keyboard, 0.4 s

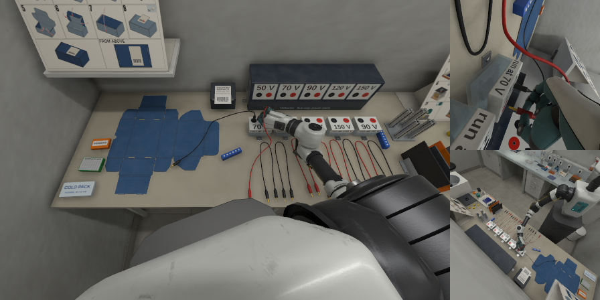R 176 623 534, -12 34 93, -99 -4 -12, 0, tips 17 37 106, 18 56 110, 7 45 62, -10 43 56, -22 42 51. Base. Head -20 60. Camera 714, 0 87 49, 100 0 0

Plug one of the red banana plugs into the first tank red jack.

> r1 thumb -2 -11 11 index -4 9 12 middle 0 1 -2 ring -1 1 -1 little 0 1 -2
